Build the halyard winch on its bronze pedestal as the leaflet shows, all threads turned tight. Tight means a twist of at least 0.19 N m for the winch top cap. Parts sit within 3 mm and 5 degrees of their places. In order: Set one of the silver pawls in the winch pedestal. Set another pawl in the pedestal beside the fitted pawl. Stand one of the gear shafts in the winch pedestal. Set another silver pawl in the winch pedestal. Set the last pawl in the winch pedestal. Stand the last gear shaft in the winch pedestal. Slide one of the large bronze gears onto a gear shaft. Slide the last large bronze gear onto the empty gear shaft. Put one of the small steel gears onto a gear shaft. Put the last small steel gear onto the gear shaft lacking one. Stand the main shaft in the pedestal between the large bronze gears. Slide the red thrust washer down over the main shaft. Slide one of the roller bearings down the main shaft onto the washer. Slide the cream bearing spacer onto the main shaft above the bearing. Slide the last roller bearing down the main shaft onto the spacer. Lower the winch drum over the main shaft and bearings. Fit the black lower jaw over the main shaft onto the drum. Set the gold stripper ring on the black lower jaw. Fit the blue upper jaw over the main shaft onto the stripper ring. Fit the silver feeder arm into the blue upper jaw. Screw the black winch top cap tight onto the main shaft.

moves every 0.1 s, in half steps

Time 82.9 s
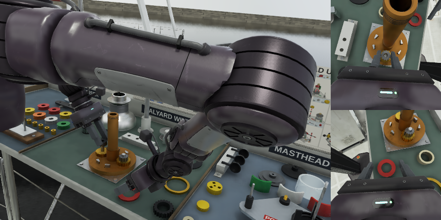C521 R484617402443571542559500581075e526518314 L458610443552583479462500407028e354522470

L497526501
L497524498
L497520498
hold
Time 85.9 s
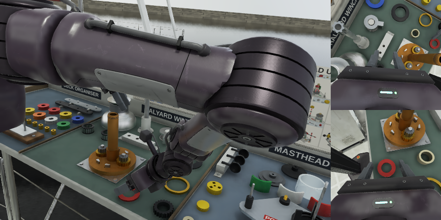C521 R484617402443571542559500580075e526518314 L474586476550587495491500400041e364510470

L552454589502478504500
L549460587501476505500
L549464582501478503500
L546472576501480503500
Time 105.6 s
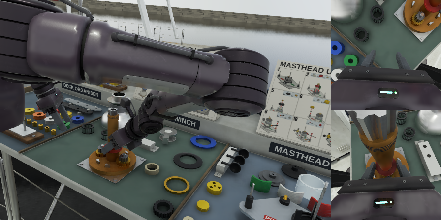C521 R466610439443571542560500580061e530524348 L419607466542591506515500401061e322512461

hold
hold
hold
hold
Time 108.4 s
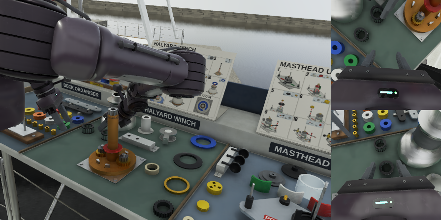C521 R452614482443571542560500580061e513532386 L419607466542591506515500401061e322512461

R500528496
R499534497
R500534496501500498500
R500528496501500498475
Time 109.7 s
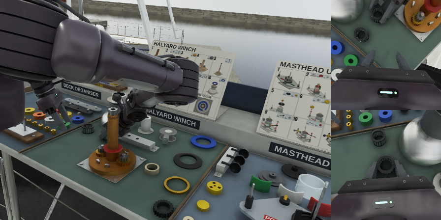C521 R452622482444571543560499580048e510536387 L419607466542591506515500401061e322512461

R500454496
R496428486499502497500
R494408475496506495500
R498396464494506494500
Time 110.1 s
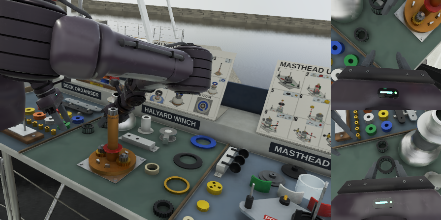C521 R451605478447573543562499578048e515529384 L419607466542591506515500401061e322512461

R501394454494506494500e533436468
R509396442
R518402430
R527408419501496503500
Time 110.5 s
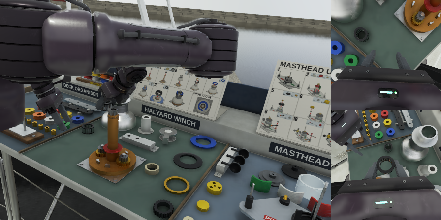C521 R454583465450575543564499577048e524516373 L419607466542591506515500401061e322512461

R532418414502494504500
R537436410502494504500
R538456409501494505500
R535480416503494506500
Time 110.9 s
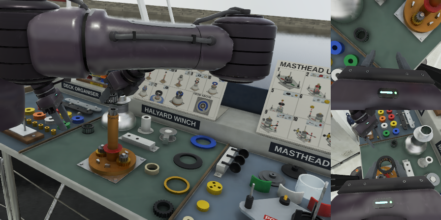C521 R462571446446572543561499579048e531512351 L419607466542591506515500401061e322512461

R531498428503496506500
R519504456
hold
R498502499500498500500
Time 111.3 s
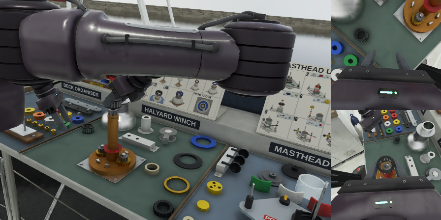C521 R466571439444571543560500580048e531513338 L420607466542591506515500401061e322512461

hold
hold
R499506497
R499516497
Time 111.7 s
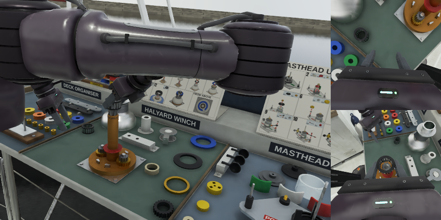C521 R466573439443571542560500580048e531513339 L419607466542591506515500401061e322512461

R498524499
R498528499
R498524499
R499522497
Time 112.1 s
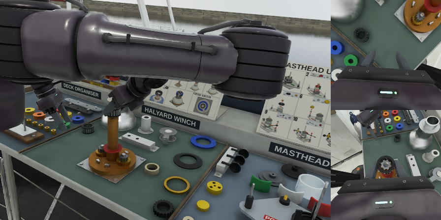C521 R466578439443571542560500580048e531515339 L419607466542591506515500401061e322512461

R499532497
R499548497e501510514
R499558497
R501562498
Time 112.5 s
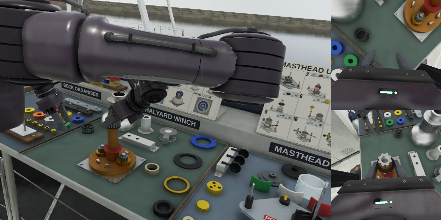C521 R466590439443571542560500580048e531517341 L419607466542591506515500401061e322512461

R499564497
R499562497
R499556497
R499550497
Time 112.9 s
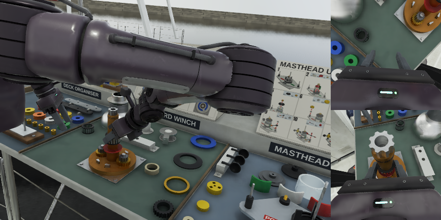C521 R466603439443571542560500580048e531523344 L419607466542591506515500401061e322512461

R498534499
R498516499
R499506497
hold
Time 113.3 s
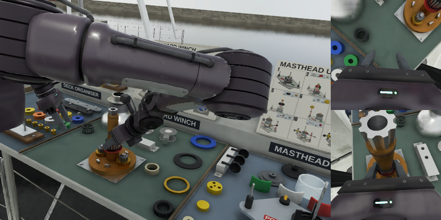C521 R466607439443571543560500580048e530525346 L419607466542591506515500401061e322512461

hold
hold
R498498499500500500510 L515504530501500491500
R498498499500500500508 L531512562504500481500
L540516582504500477500
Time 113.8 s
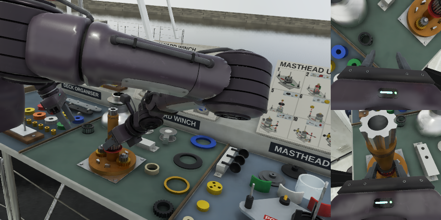C521 R465607439443571542560500580053e530525346 L423608472548588507515500401061e322514462

L541518587504500474500e522518510
L539516583504500474500e525514513
Re500498504 L535512570503500479500e528520512
L521504540503500488500
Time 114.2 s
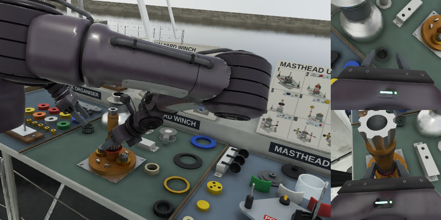C521 R465607439443571542560500580056e530525346 L432612491562578509514500401061e327518464

R499494497 L506500510
R499480495
R506462494502500501503
R535480476
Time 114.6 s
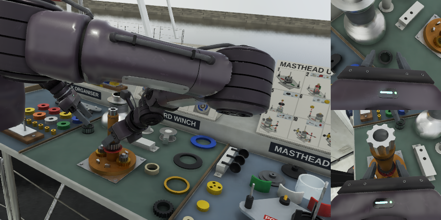C521 R466603439443570543560500580056e531523344 L432612492564577509514500401061e327519464

R570510460500498500500
R597532462
R612544476 L501498498
R610546486498502499500
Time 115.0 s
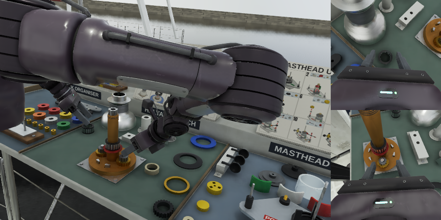C521 R486608432443570542559499581059e531522335 L433612492564577509515500401061e327519464

R595540493
R552522498
R514506499
hold
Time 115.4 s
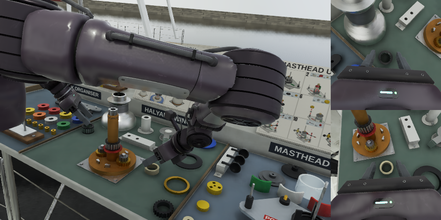C521 R499614431443571542560500580059e531523336 L433612492564577509515500401061e327519464

hold
hold
hold
R499498502
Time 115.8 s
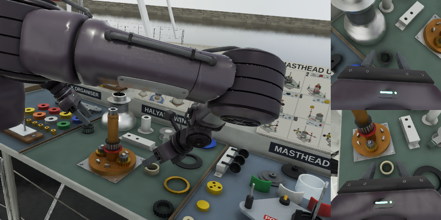C521 R499614431443571542560500580059e531523336 L433612492564577509515500401061e327519464

R499498502
hold
hold
R498506499
R499516497
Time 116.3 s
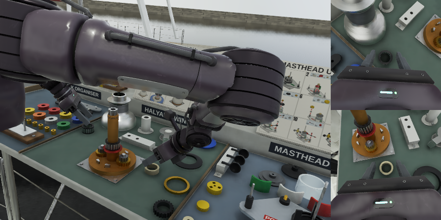C521 R499615432443571542560500580059e531523337 L433612492564577509515500401061e327519464

R499524497
R499528497e499508518
R497526498e499506521
R498520499500500500475
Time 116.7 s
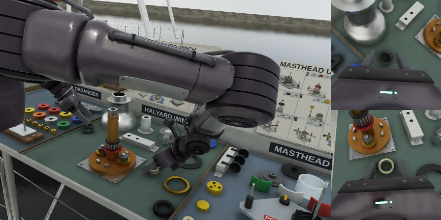C521 R499621431443571542560500580059e530525340 L433612492564577509515500401061e327518464

R499510497
R498502499
R498500499
hold
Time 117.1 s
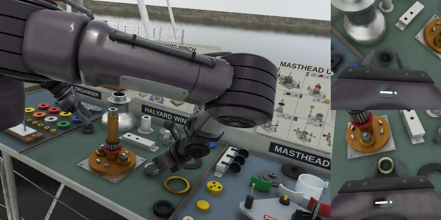C521 R499622431443571542560500580046e530525340 L433612492564577509515500401061e327518464

hold
R499496497
R499478497
R496454500
R486430504502500501500
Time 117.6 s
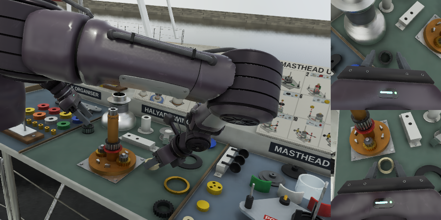C521 R498616432443571542560500580046e531523338 L433612492564577509515500401061e327518464

R478414506
R470404508
R463398511
R458396512501500503500
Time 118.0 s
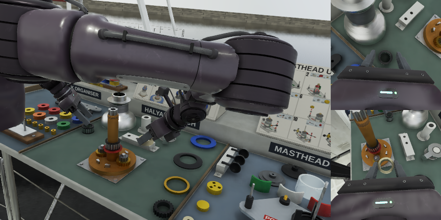C521 R492594434443570543560500580046e531518332 L433612492564577509515500401061e327518464

R455398513
R451404513
R446412512
R437432512e502478520
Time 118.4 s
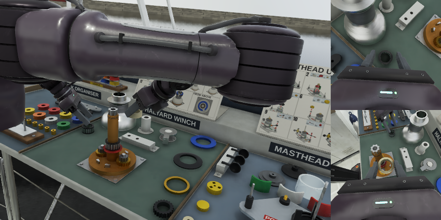C521 R481574437443570543560500580046e531514331 L433612492564577509515500401061e327518464

R428454511e502484529
R427480510501500498500
R431500506499500497500
R457504502
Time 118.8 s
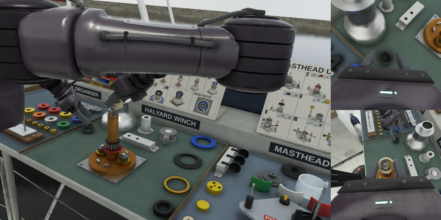C521 R466571439443571542560500580046e531512338 L432612492564577509515500401061e327519464

hold
hold
hold
hold
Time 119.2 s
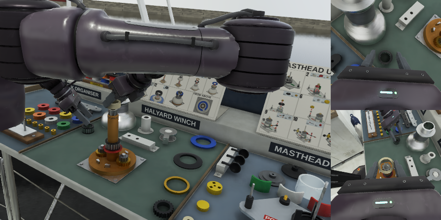C521 R466571439443571543560500580046e531512339 L433612492564577509515500401061e327518464

hold
R499500497
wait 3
R499508497
R499518497
